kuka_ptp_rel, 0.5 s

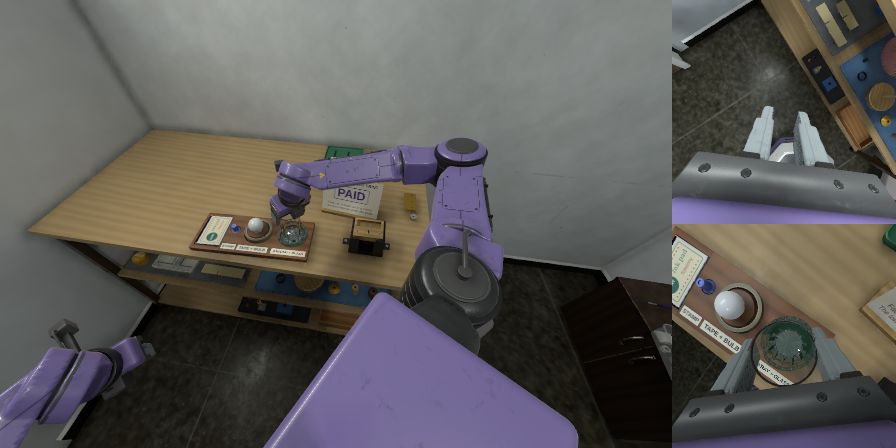R joints 91 77 81 120 41 82 38, 512 -340 119, 41 -9 -91, -23 -97 -1, 67. L joints 101 46 65 122 44 73 51, 484 118 91, 40 -9 -91, -23 -97 0, 28. Torso joints 722. Base. Head -51 50. Camera 99 -60 653, 40 -49 -77, -78 -63 0

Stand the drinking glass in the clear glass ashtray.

R: PTP_REL {A1 -0.08, A2 -0.10, A3 -0.08, A4 -0.21, A5 0.01, A6 -0.19, A7 0.05}
R: GRIP(84.2)
L: PTP_REL {A1 -0.01, A2 -0.04, A3 0.01, A4 -0.05, A5 0.03, A6 0.00, A7 -0.02}
